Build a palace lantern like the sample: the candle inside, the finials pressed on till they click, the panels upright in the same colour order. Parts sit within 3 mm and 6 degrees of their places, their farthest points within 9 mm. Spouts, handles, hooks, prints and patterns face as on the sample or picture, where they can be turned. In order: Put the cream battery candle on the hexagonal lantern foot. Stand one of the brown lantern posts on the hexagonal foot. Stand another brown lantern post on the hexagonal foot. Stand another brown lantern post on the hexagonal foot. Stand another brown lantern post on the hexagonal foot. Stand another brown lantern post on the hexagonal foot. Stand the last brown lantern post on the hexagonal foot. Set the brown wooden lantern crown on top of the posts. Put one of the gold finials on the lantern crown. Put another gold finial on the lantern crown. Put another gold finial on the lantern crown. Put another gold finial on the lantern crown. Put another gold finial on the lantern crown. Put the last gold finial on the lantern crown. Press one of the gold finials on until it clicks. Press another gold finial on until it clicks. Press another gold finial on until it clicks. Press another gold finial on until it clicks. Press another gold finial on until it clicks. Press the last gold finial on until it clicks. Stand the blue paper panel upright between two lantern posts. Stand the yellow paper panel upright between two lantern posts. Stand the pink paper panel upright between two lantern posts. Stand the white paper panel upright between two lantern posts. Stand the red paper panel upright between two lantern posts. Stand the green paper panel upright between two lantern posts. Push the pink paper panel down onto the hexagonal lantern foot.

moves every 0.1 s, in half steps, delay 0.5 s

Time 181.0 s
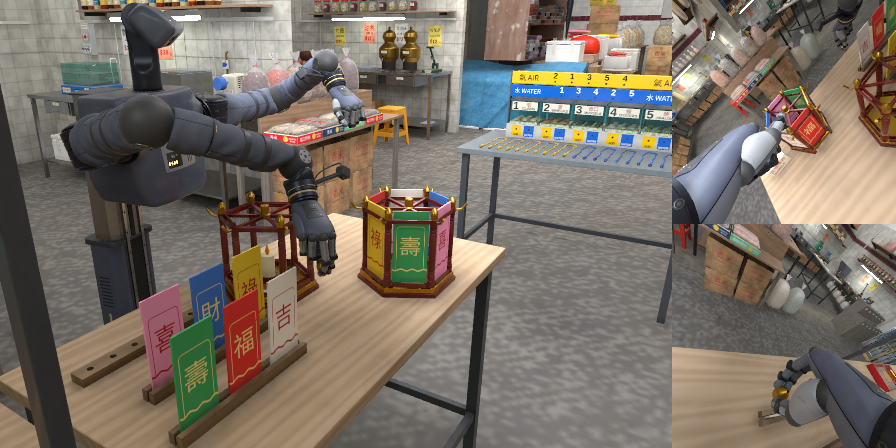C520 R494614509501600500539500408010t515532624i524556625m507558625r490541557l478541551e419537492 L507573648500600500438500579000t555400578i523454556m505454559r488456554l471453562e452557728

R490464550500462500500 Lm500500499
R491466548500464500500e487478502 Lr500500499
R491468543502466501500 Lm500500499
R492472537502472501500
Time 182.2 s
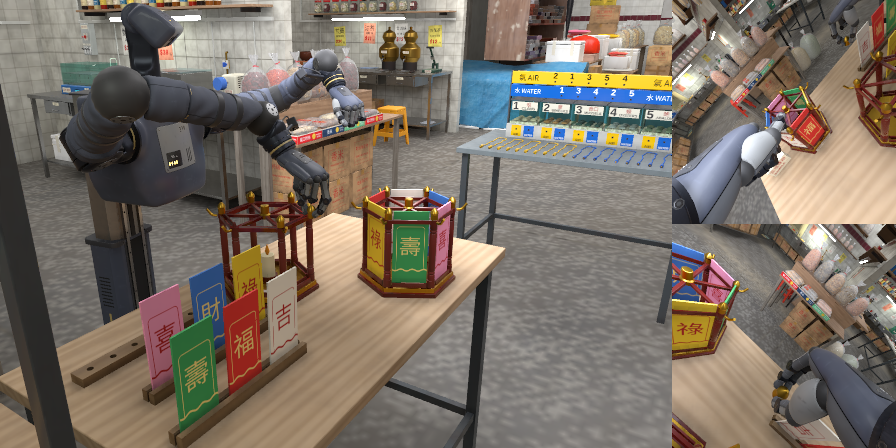C520 R488593538500600500592500461010t515532624i524556625m507558625r490542556l478542550e411526490 L507573648500600500438500579000t555400578i523454556m505455557r488457552l471453562e452557728

B495500500
Lr500500499 B484500500
Lm500499499 B470500501
B457500502
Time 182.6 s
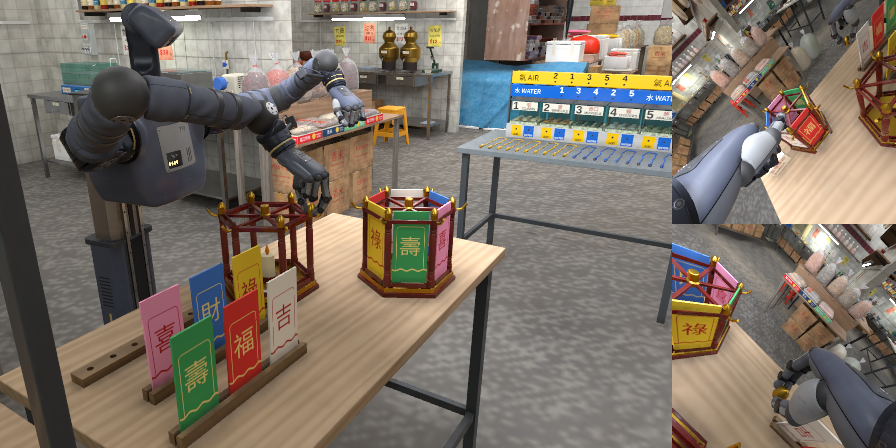C520 R488593539500600500593500463010t515532624i524556625m507558625r490542556l478542550e410526490 L507573648500600500438500579000t555400578i523454556m505455556r488457551l471453562e452557728

B447500502
B442500502
Lm500500499r500500499 B441500502
B444500502
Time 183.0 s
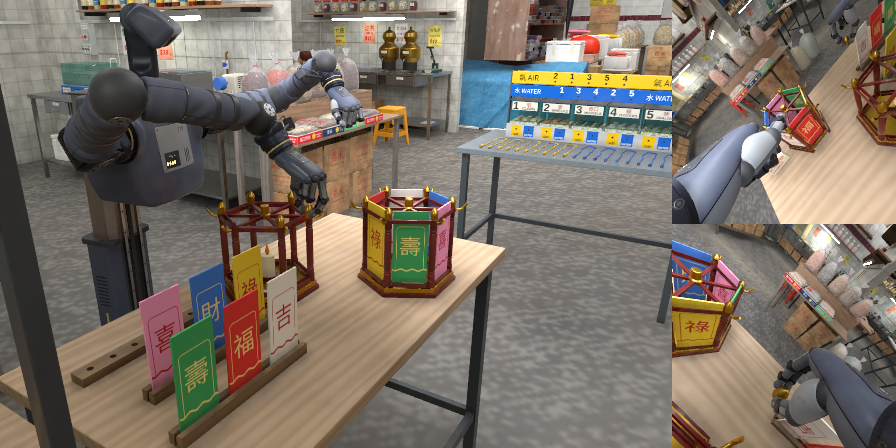C520 R486594540500600500593500463010t515532624i524556625m507558625r490542556l478542550e408526491 L506574649500600500438499579000t555400578i523454556m505455556r488458551l471453562e449557729

B451500501
Lm500499499 B461500501
Lr500499499 B473500501
R506502497 B487500501
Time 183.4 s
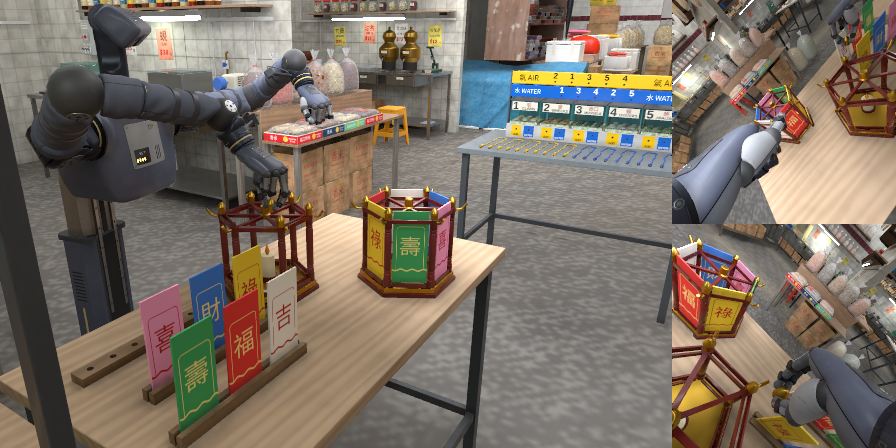C520 R465593549500600500593500463010t515532624i524556625m507558625r490542556l478542550e388526500 L483573658500600500438500578000t555400578i523454556m505455555r488458550l471453562e428557737

Lm500499499
hold
hold
Lm500499499
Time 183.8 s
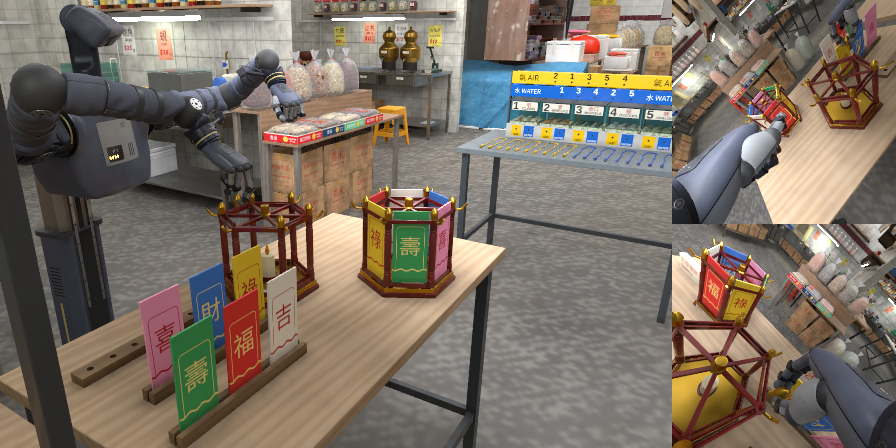C520 R443592558501600500593499464010t515532624i523556625m507558625r490542556l478542550e368526508 L461573668501600500437500578000t555400578i523454556m505455555r488458549l471453562e407557745

hold
hold
Lm500499499
hold
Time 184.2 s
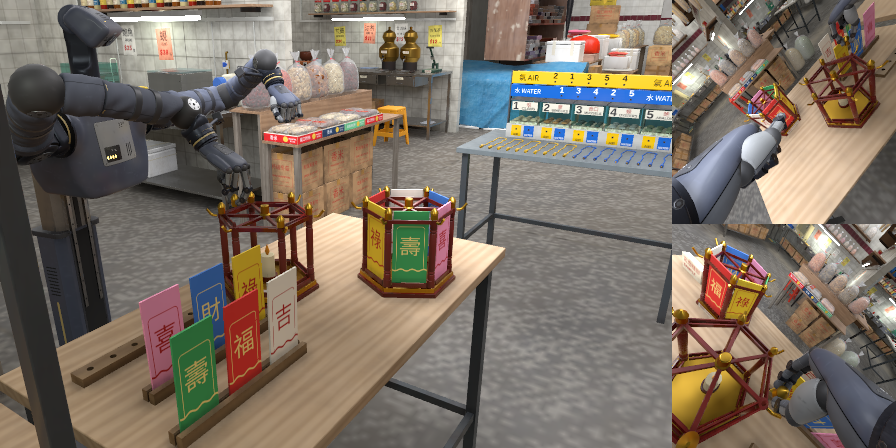C520 R443593558500600500593500464010t515532624i524556625m507558625r490542556l478542550e365525509 L461573668500600500437500578000t555400578i523454556m505455554r488458549l471453562e404557747

hold
R494510499
R489520496500502500500
R493524496
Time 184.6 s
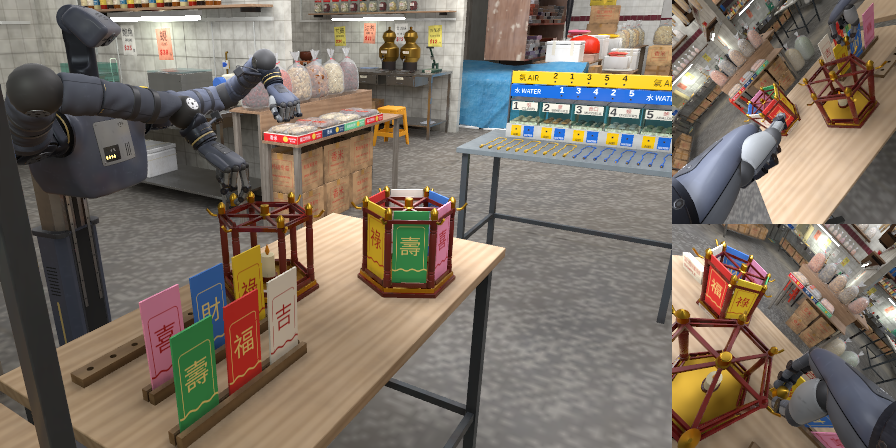C520 R442592559500600500593500464010t515532624i524556625m507558625r490542556l478542550e365525509 L460573668500600500437500578000t555400578i523454556m505456554r488458549l471453562e404557747

R499522497
R501516498
R500508500t499511497i500497499r500501500
R499504502
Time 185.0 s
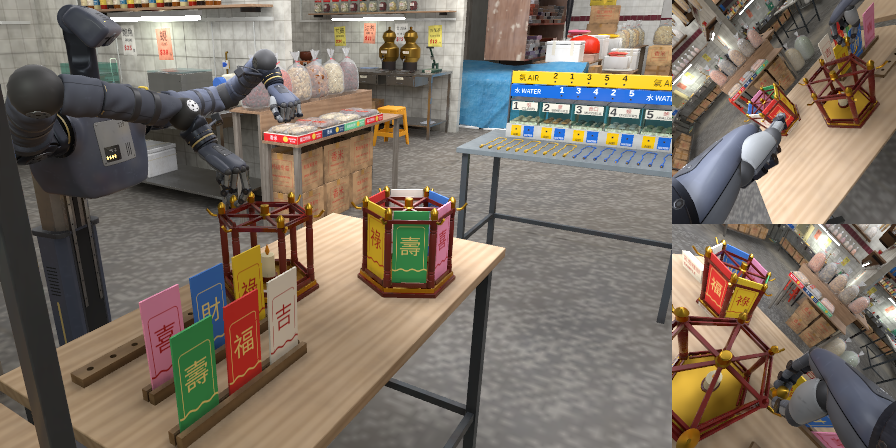C520 R442594558500600500593500463010t515532624i524556625m507558625r490542556l478542550e365526509 L460573668500600500437500578000t555400578i523454556m505456554r488458549l471453562e404557747

hold
hold
hold
R500506500499500502500
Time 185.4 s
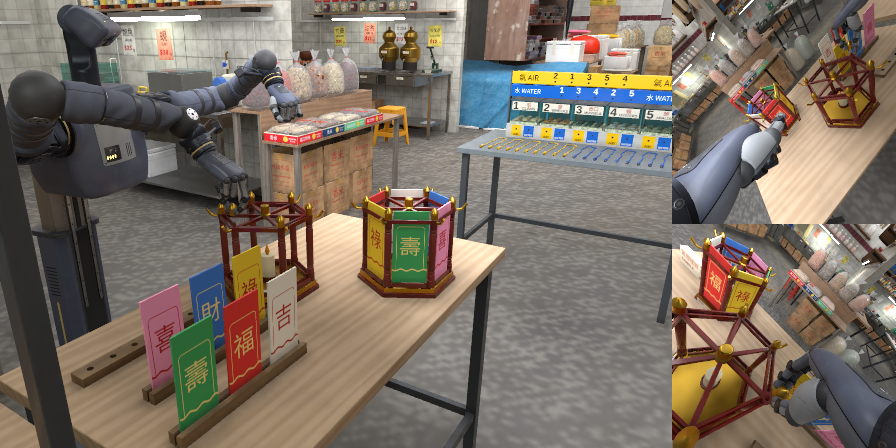C520 R441598557500600500593500463010t515532624i524556625m507558625r490542556l478542550e366528508 L460573668500600500437500578000t555400578i523454556m505456554r488458549l471453562e404557747

R499512502496500502500
R499514502494500503500
R501514503
R501514503
R500516500499500502500
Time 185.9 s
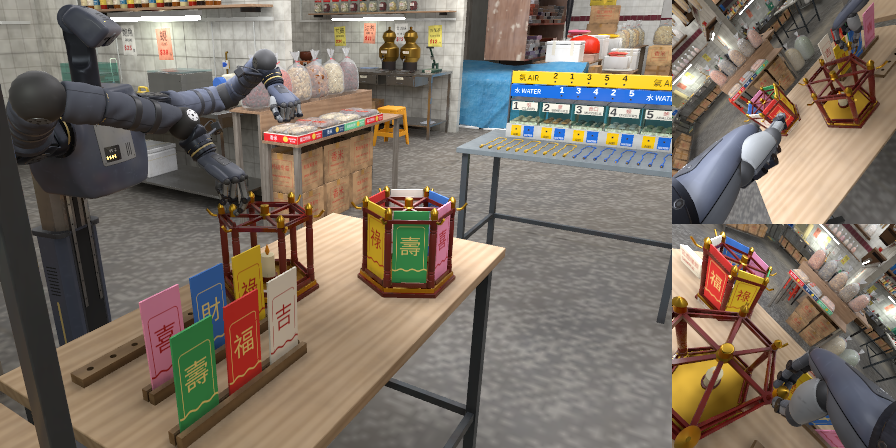C520 R441599558500600500593500463010t515532624i524556625m507558625r490543556l478542550e366528508 L460573668500600500437500578000t555400578i523454556m505456554r488458549l471453562e404557747

R498516499
R498512499
R500506500
hold
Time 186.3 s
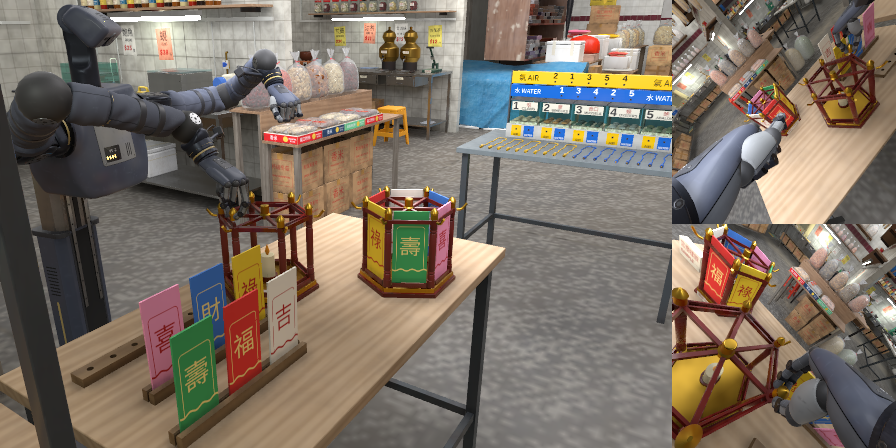C520 R441602558498600497593500463010t515532624i524556625m507558625r490543556l478542550e368529509 L460573668500600500437500578000t555400578i523454556m505456554r488458549l471453562e404557747

hold
Rt501508498m499494498 L494506483497502498500i500500501m500500501r500500502
R500498500t500503499i500499499m500498499 L490512462491504495500t501501500i500499500m500499501r500500501
Rt500499500i500501500m500501500 L484520440486508492500m500499500r500499501l500500499
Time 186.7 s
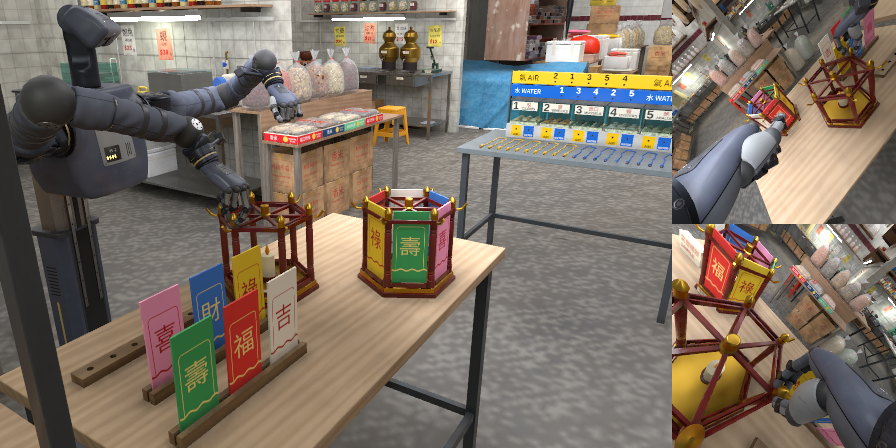C520 R441605558497600496593501463010t515532624i524556625m507559625r490543556l478542550e370531510 L460573668500600500437500578000t555400578i523454556m505456554r488458549l471453562e404557747

R498498499t500498500i500502500m500502500 L478526422481510489500t501500500i500499499
Rt500497500i500504500m500503500 L474532409479510488500t500499500i500499499m500499499
R500498500t500496500i500505500m500504500 L473532403478512487500t499499500i500498499m500498498r499499496l500500498
Rt500492500i500512500m500510500r500499502l500499503 L474534402476512486500i500498499
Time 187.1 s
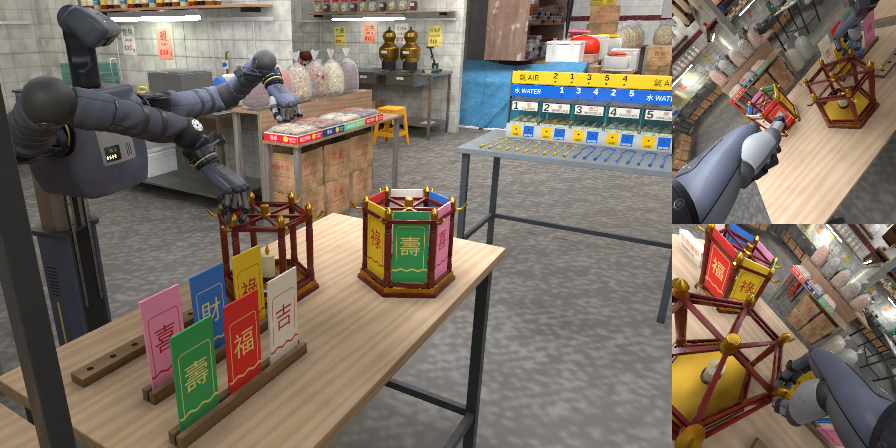C520 R441605558497600496593501463010t515532624i524556625m507559625r490543556l478542550e370531510 L460573668500600500437500578000t555400578i523454556m505456554r488458549l471453562e404558747

R500496500t500495500m500508500r500498506e497492501 L474534402476512486500
R500482500r500499504l501498506e494484503 L474534402476512486500r500498498l500500498
R498464499i499502500r500499503l500499503 L474534402476512486500
R492438493500498500500r500500502 L473536403476512486500i500498499e544540452
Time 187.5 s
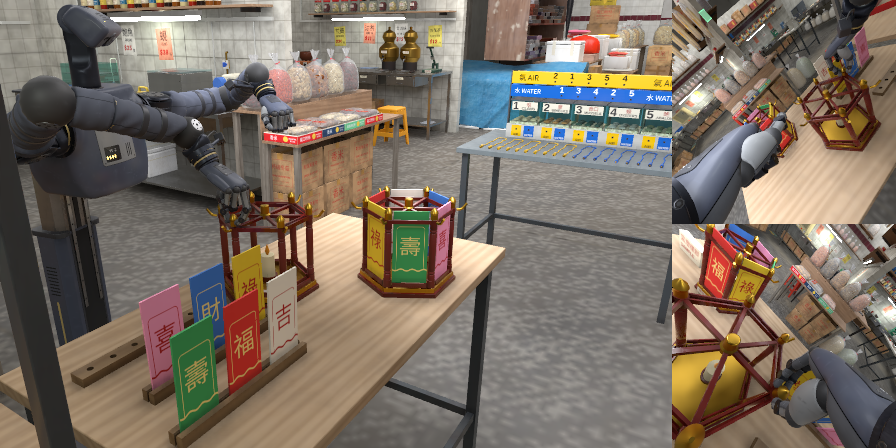C520 R441605558498600496593501463014t515530624i524558625m506561626r490543556l478542550e370531509 L456579650508599486444516581000t556400578i523454556m505455554r488458550l471453561e407559745

R483420481500494500500l500500502 L474538406478512487500l500500499
R462430457503488499500r500500502 L477548420481510489500l500500499
R441452434503480499500r500500502 L484560440484506491500l500500499
R431466420503476499500l500500502e380522440 L491558464l500500499
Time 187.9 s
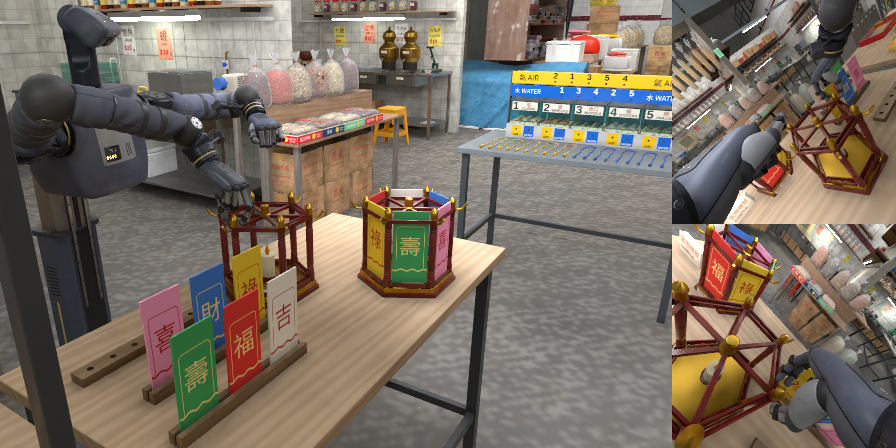C520 R441603558498600496593501463031t515524624i524569625m506570626r490541561l478540554e369529510 L451586627516594469454535582000t555400578i523454556m505455553r487458547l471453559e414565739

R427472418502476501500r500500502 L496546486498500496500l500500499
R428474421502476501500 L500530500l500500499
R430474422500474500500l501500501 L501518503l500500499
R429474419500474500500r500499501 Ll500500499
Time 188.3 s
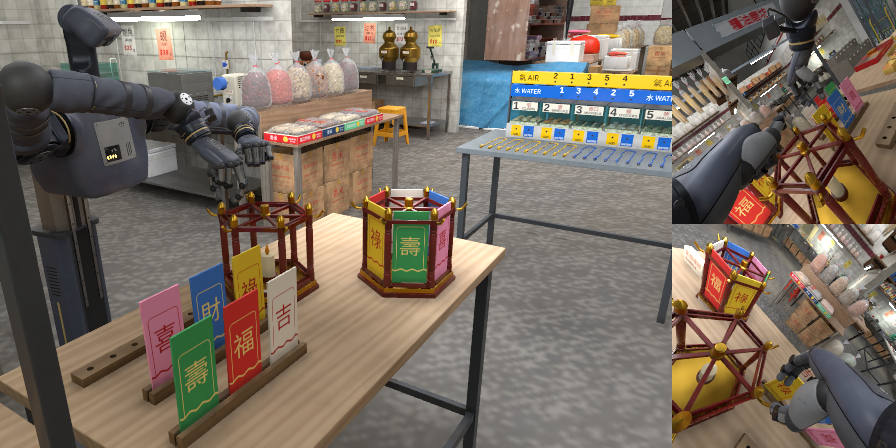C520 R439590555498600496594501466031t515524624i523570625m506570626r490541562l478540557e359524505 L446594609520586454464550579000t555400578i523453556m505455553r488458546l471453558e423576729

R430476418502476501500 L502502501
R434476422502478501500 L502500501500500500500l499500499
R439478430502478501500
R452482447500482500500 Ll500500499
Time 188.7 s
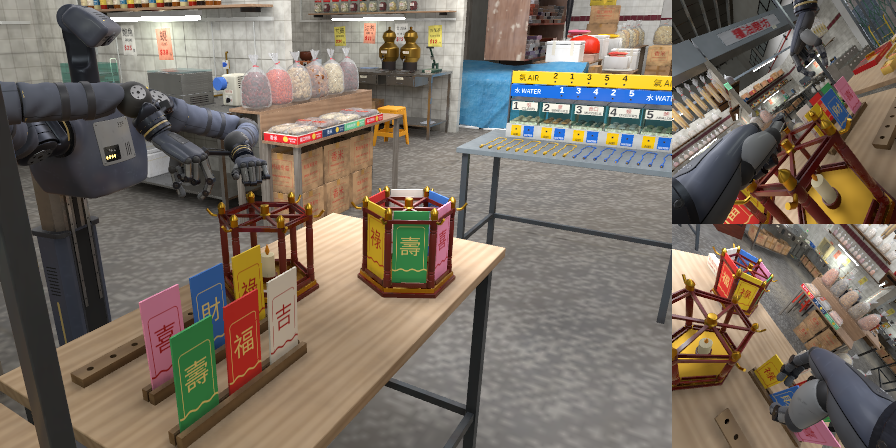C520 R422582536499600498599501485031t515524624i523570625m506570626r490541565l478540559e332532493 L444606602522583449467556576000t555400578i523453556m505455553r488458546l471453557e423585726

R468488463500488500500 Ll500500499
R481494477500492500500 L500500500
R491496488 L500500500l500500499
R496498495 Ll500500499
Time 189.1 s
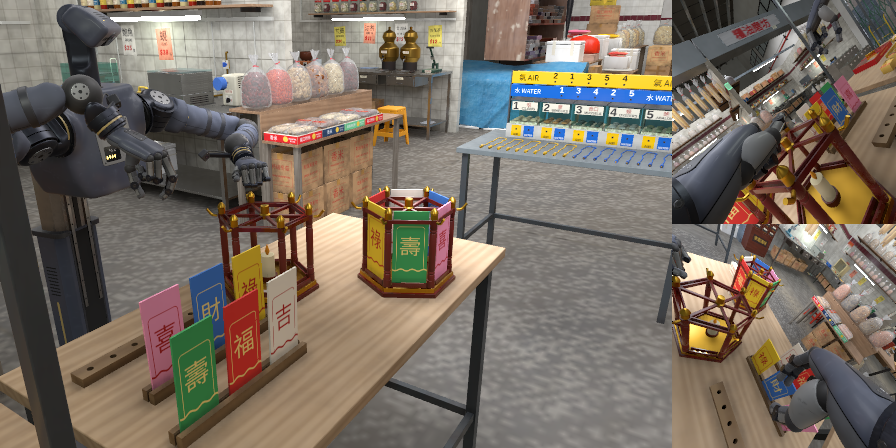C520 R407576518500600500600500503031t515524624i523570625m506570626r490540566l479540559e309546490 L445606602522583449468556576000t555400578i523453556m505455553r488458546l471453555e422585726

R498498499499500502500
R500500500 Ll500500499
hold
Ll500500499
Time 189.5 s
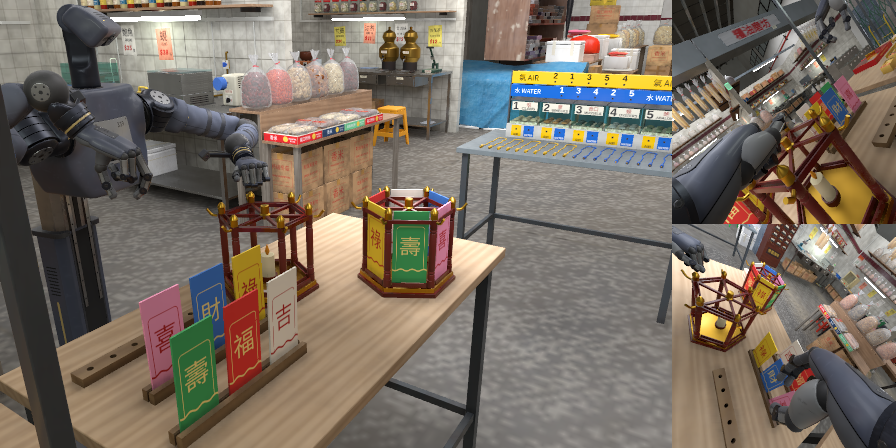C520 R399573509501600500599499513031t515524624i523570625m506570626r490540566l479540559e301552491 L445606602522583449467556576000t555400578i523453556m505455553r488458546l470454555e422585726

Ll500500499
L500508500
L500520500l500500499
L503528499
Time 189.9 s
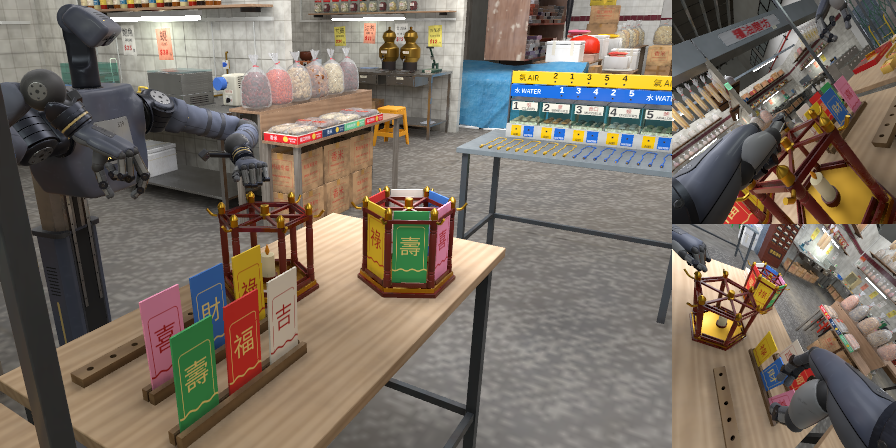C520 R398573508500600500599500514031t515524624i523570625m506570626r490540566l479540559e301552491 L445606602522583449468556576000t555400578i523453556m505455553r488458546l471454554e422585726

L503530499l500500499
L502526501
L503532502l500500499
L504532500
